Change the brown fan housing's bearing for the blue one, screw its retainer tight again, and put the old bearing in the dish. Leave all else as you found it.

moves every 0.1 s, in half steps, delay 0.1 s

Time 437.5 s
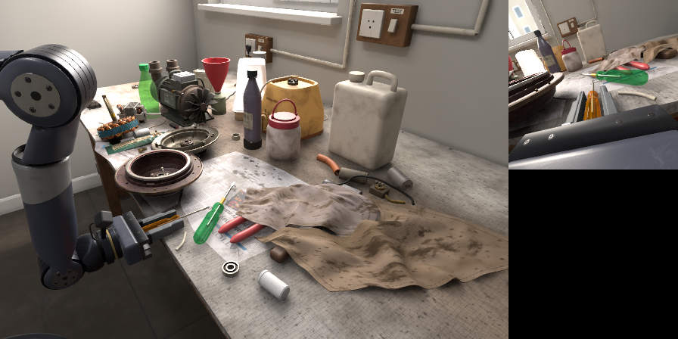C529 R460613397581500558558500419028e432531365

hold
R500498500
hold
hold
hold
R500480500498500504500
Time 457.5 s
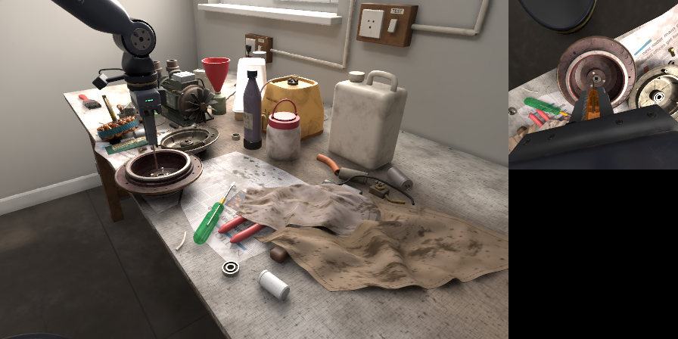C529 R441583432499600500437500577019e395463395

R512498497501392498500
R512500497500392500500
R510500498498392499500
R510498498501392498500
R505498498501390498500
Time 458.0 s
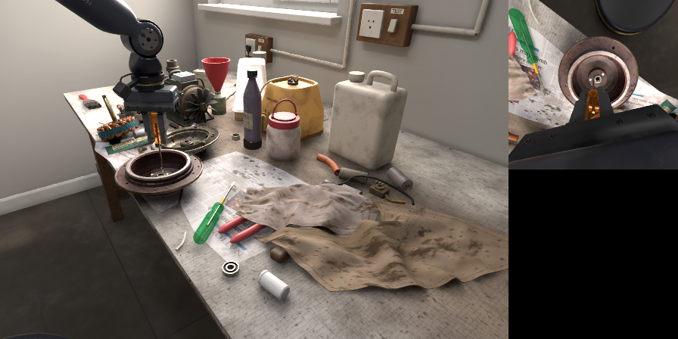C529 R444583431500600500400500496019e397465395

R504498497500392500500
R501498498500392500500
R501498498500392500500
R501498498501390498500
R500498500501390498500
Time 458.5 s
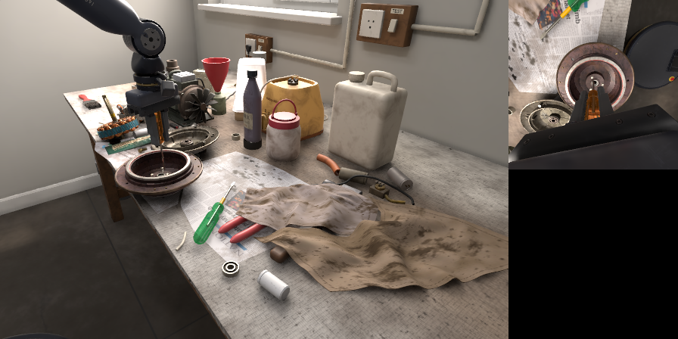C529 R446583431500600500452500412019e397465395

R500498500500390500500
R500498500500396500500
R499498497500436500500
R499498497500478500500
hold
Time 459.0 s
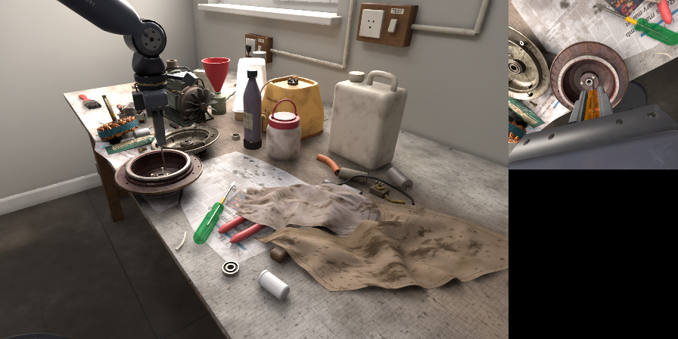C529 R446583431500600500539500408019e397465395

hold
hold
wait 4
R503506499
R504514500
R503516499
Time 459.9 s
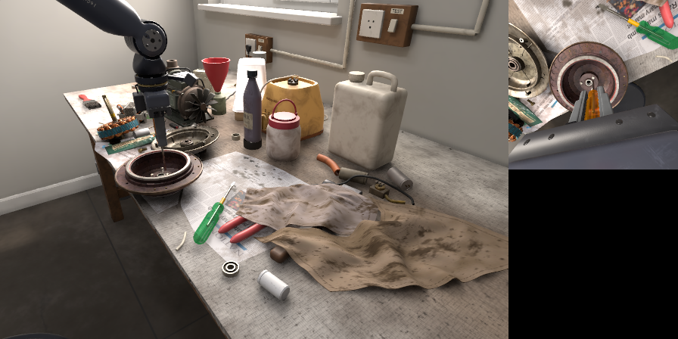C529 R446584432500600500540500408019e398466395

R500512500500508500500
R499504497500550500500
R499502497501594498500
R499502497501614498500
R499502497500620500500
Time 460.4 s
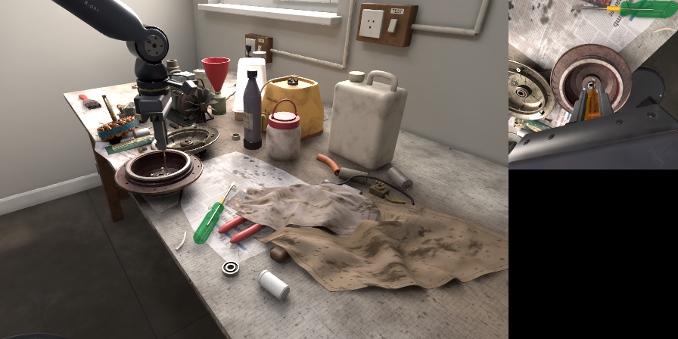C529 R447586432500600500494500400019e399467396

R499502497500618500500
R496502498500620500500
R496502498501620498500
R496502498503620499500
R498502499502620501500
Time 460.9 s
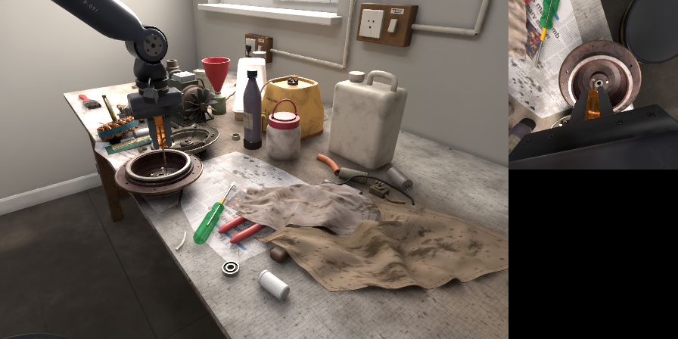C529 R446586431501600500408501461019e399467396

R498502499502620501500
R497502501502620501500
R497502501502620501500
R497502501500618500500
R497502501500620500500
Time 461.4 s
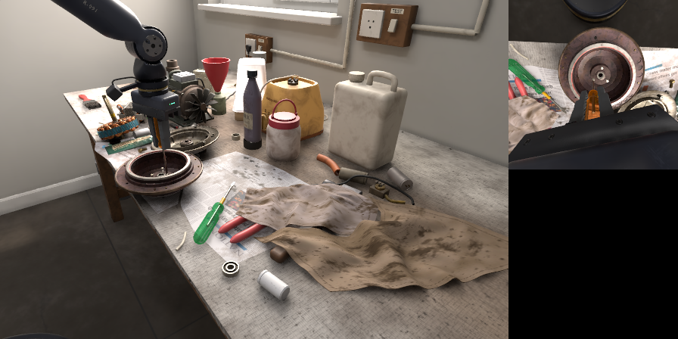C529 R446586432500600500425500567019e399467396

R499502502502620501500
R500502500503620499500
R498502499503620499500
R498502499500620500500
R500502500500620500500
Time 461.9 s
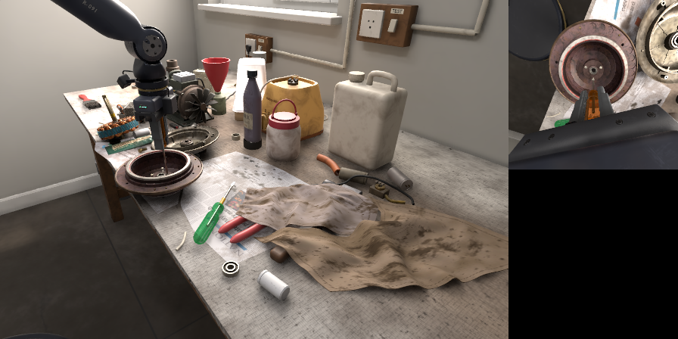C529 R446586432500600500528500596019e398467396

R500502500500620500500
R500502500502620501500
R500502500502618501500
R498502499500618500500
R499502497500618500500
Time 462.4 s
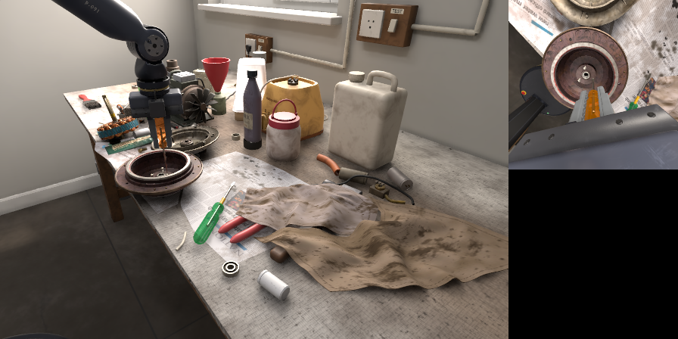C529 R447586432500600500599500517019e399467396

R499502497501618498500
R499502497500610500500
R499502497500570500500
R498502499502526501500
hold
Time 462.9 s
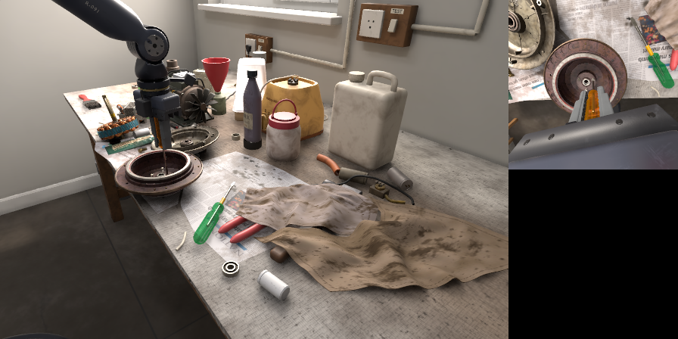C529 R447586432500600500577500436019e399467396

hold
R498498499
R498494499500492500500
R499492497500450500500
R498494499501406498500
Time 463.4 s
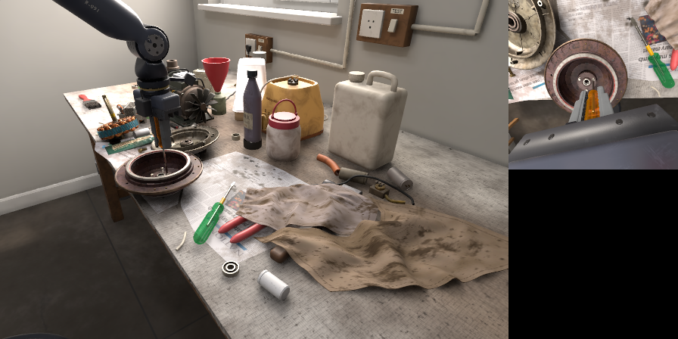C529 R447586432500600500586500448019e399467396

R496498498501386498500
R496498498500382500500
R498498499500382500500
R498498499500384500500
R496498498500382500500
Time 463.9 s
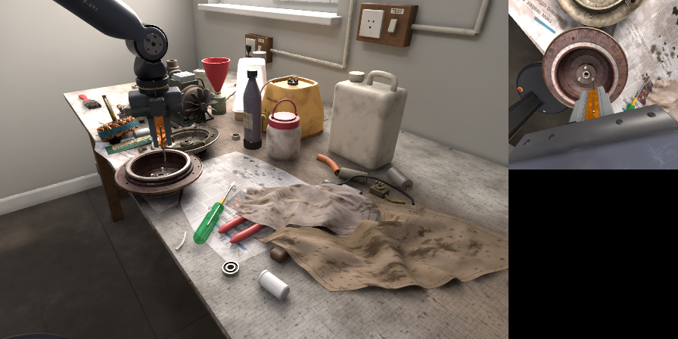C529 R446585432500600500585500553019e398467396

R497498496500382500500
R497498496500382500500
R499498497500382500500
R499498497500384500500
R499498497500380500500
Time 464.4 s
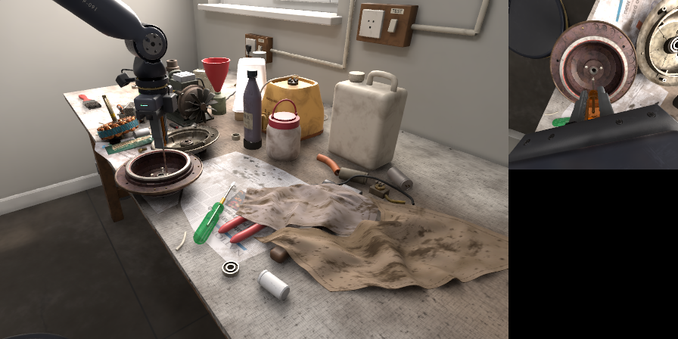C529 R446585432500600500501500600019e398467396

R499498497500382500500
R499498497500382500500
R499498497500382500500
R499498497501382498500
R502498496501382498500
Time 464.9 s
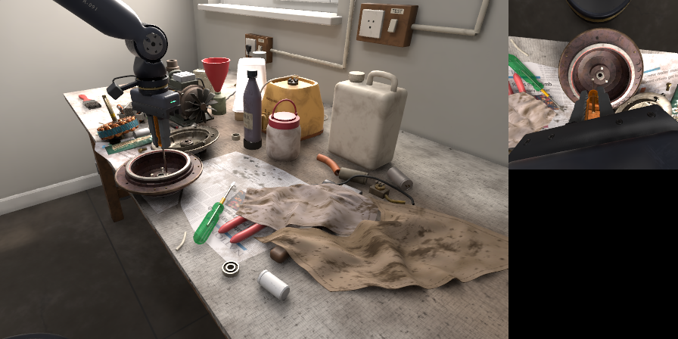C529 R446585432500600500406500534019e398466396

R502498496500382500500
R501500498500382500500
R500500500500382500500
R499498497501380498500
R499498497501382498500
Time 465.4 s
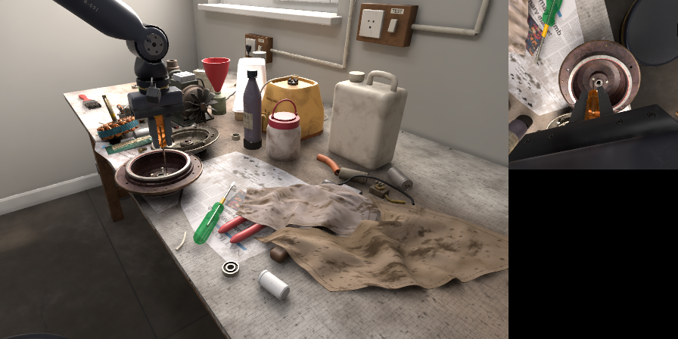C529 R447586432500600500429500430019e399467396

R500498500500382500500
R500498500500382500500
R498498499500382500500
R498498499501392498500
R498504499501430498500
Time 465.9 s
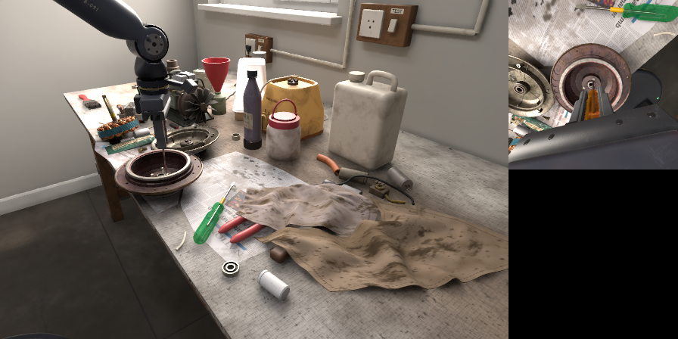C529 R447585432500600500520500402019e399467396

R498508499500484500500
R499506497500546500500
R499504497500594500500
R499504497500616500500
R499504497500620500500
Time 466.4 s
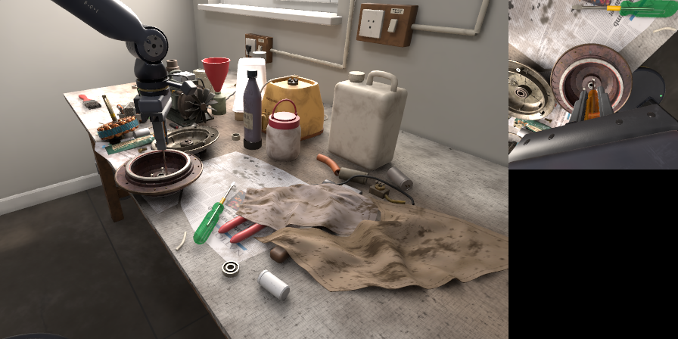C529 R447586432500600500483500401019e399467396

R497504496502620501500
R497504496502620501500
R496504498500622500500
R496504498500620500500
R496504498502620501500
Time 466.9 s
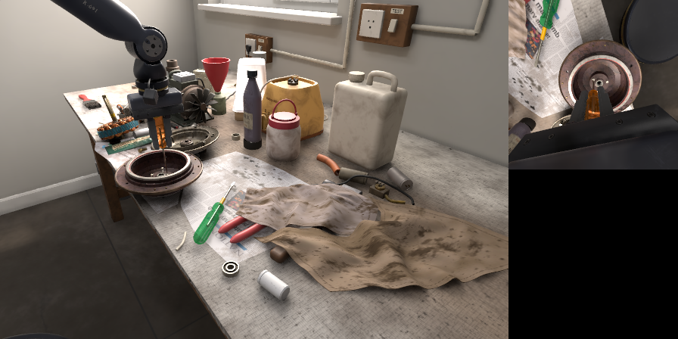C529 R446586432501600500404501472019e398467396

R498504499501622503500
R497504501501622503500
R497504501502622501500
R497504501502620501500
R497504501502622501500
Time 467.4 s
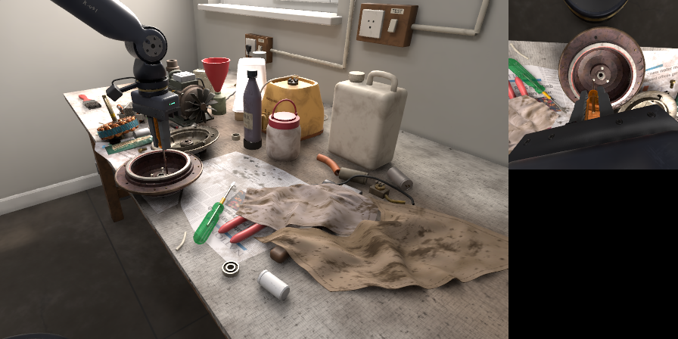C529 R446586432500600500425501566019e399467396

R497504501502622501500
R497504501503620499500
R499504502502620501500
R499504502502620501500
R499504502502620501500
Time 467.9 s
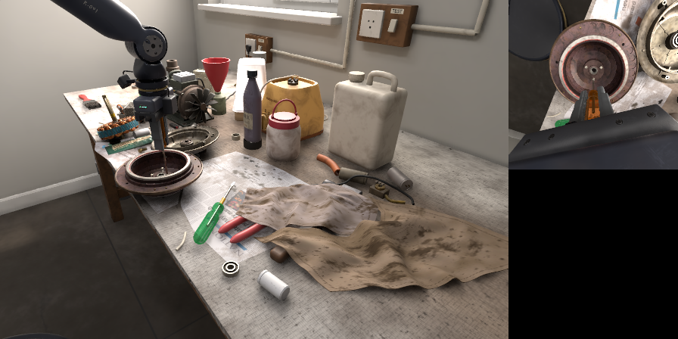C529 R446586432500600499538501592019e399467397

R500504500503620499500
R500504500503620499500
R500504500500620500500
R500504500500622500500
R501504498503620499500
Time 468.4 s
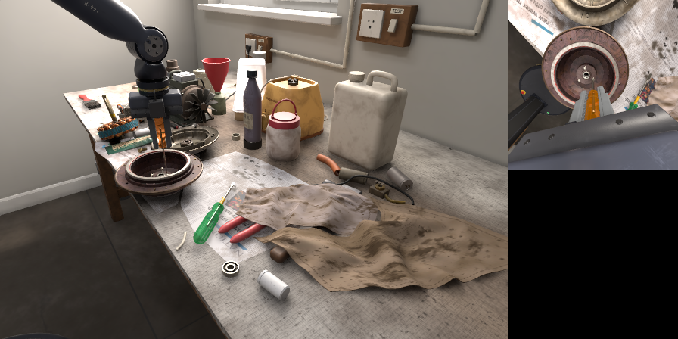C529 R446586432500600499598500517019e399468397

R501504498503620499500
R501504498500614500500
R500504500500572500500
R498504499501526498500
hold
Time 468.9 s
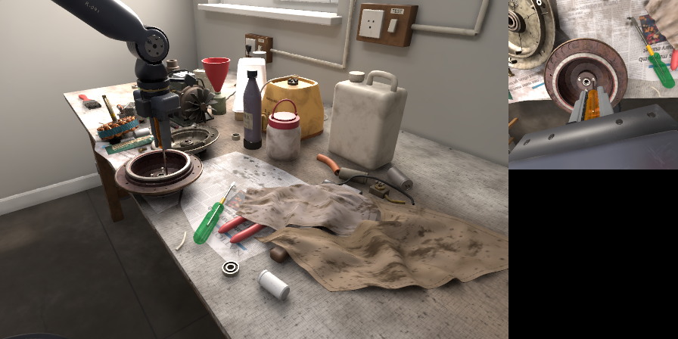C529 R447586432500600500577500436019e399467396

hold
R501504498502502501500
R501502498
R498498499
R498492499500494500500
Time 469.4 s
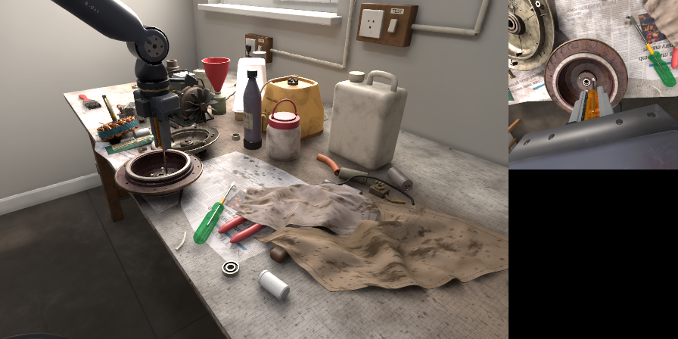C529 R447586432500600500576500436019e399467396

R498492499500452500500
R499496497500406500500
R498498499500386500500
R498498499501384498500
R496498498501384498500
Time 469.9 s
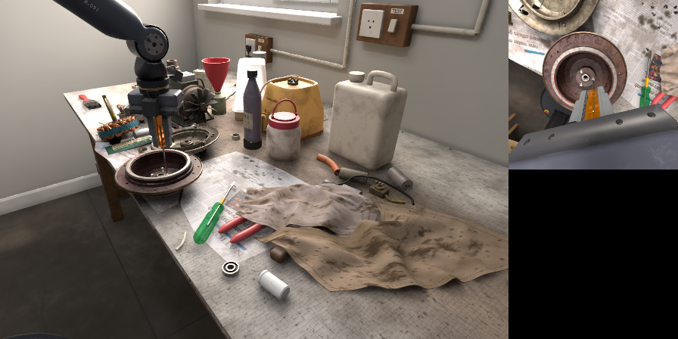C529 R447586432500600500600500500019e399467396

R496498498500380500500
R498498499500382500500
R499498497500382500500
R497498496500382500500
R497498496500382500500
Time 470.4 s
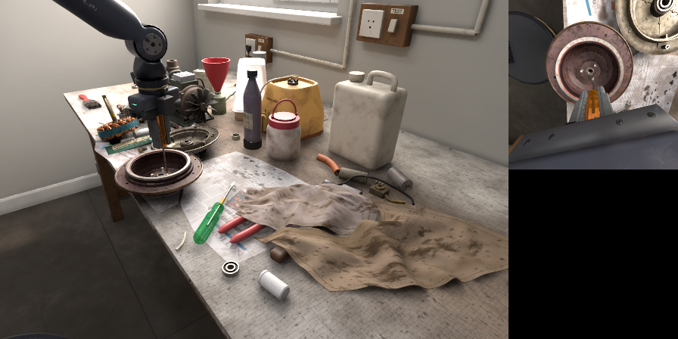C529 R446585432500600500544500590019e398467396

R499498497500382500500
R499498497500380500500
R499498497500382500500
R499498497500382500500
R501498498500382500500
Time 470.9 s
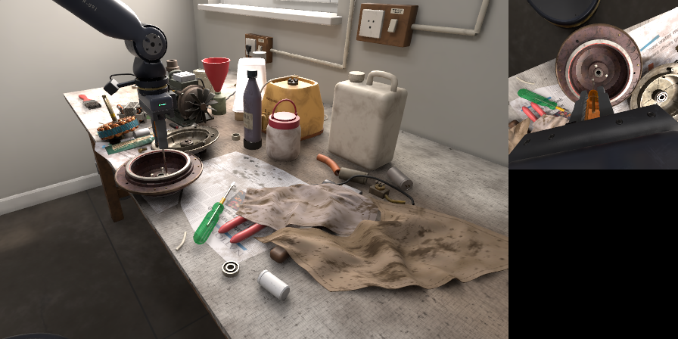C529 R446585432500600500429500571019e398467396

R500500496501382498500
R500500496501382498500
R501498498500384500500
R501498498500384500500
R501498498500382500500
